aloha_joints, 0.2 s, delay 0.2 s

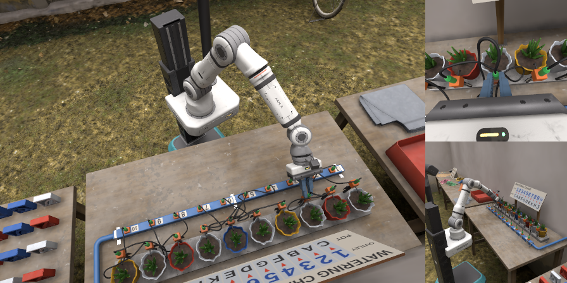R joints -9 28 97 -56 23 75, 746 41 151, 67 -21 -71, -32 -95 -1, 12. Torso joints 408. Base. Camera 802 -364 969, -45 26 -85, 56 83 -5
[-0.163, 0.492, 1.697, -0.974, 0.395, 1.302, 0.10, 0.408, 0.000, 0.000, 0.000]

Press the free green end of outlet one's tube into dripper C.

[-0.163, 0.501, 1.703, -0.992, 0.394, 1.318, 0.00, 0.407, 0.000, 0.000, 0.000]
